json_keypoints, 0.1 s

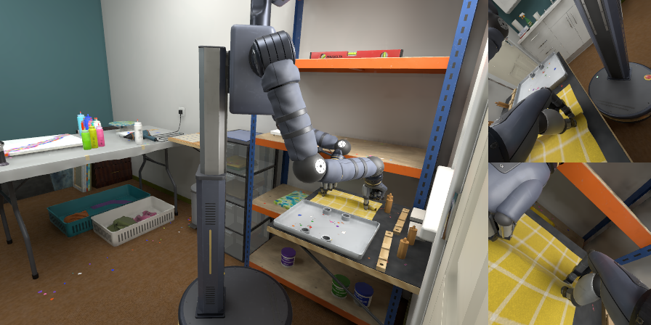R 517 -52 16, 0 0 -100, 67 75 1, 0, tips 15 32 124, 17 46 124, 7 45 63, -10 41 57, -22 41 51. L 381 66 16, 0 -1 -100, 67 75 -1, 0, tips 15 -42 125, 16 -56 126, 6 -44 67, -10 -40 59, -21 -40 54. Base. Camera -49 -1012 482, 6 95 -29, 100 -5 4
{"right": {"points": [516.4, -52.0, 135.5, 510.4, -59.0, 15.5, 523.7, -44.1, 15.6], "thumb": [14.7, 31.7, 124.3], "index": [17.4, 46.3, 123.9], "middle": [6.5, 44.8, 63.0], "ring": [-10.3, 41.3, 56.7], "little": [-21.7, 41.1, 51.4]}, "left": {"points": [381.7, 67.3, 135.9, 388.0, 73.5, 15.8, 374.7, 58.6, 16.0], "thumb": [14.5, -42.0, 125.5], "index": [16.4, -56.2, 125.8], "middle": [6.3, -43.8, 67.3], "ring": [-9.7, -39.9, 59.3], "little": [-21.1, -40.2, 53.8]}, "base": [0.0, 0.0, 0.000]}

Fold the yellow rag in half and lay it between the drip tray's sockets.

{"right": {"points": [515.8, -52.6, 150.7, 509.5, -59.7, 30.7, 522.8, -44.8, 30.8], "thumb": [15.8, 42.8, 121.7], "index": [18.4, 39.5, 120.9], "middle": [6.5, 45.0, 63.0], "ring": [-9.9, 42.6, 55.9], "little": [-21.4, 41.3, 51.0]}, "left": {"points": [381.0, 68.3, 152.1, 387.2, 74.8, 32.0, 373.5, 59.4, 32.2], "thumb": [16.2, -54.6, 121.6], "index": [18.2, -46.7, 122.7], "middle": [6.3, -43.8, 64.3], "ring": [-9.7, -40.4, 57.5], "little": [-21.1, -40.7, 51.9]}, "base": [0.2, 0.0, 0.000]}
